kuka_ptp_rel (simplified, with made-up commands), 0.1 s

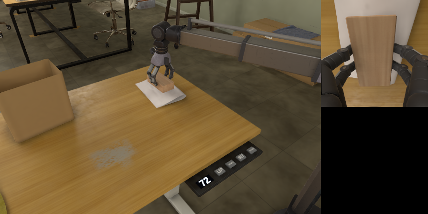R joints 77 232 232 0 -90 115, 267 -920 890, 0 0 -100, -98 21 0, 62, tips 18 -41 146, 18 37 146, -18 37 146, -18 -41 146. Torso joints 806. Camera 1035 -219 1515, -59 -54 -61, -68 73 1

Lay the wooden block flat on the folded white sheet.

GRIP(46.7)
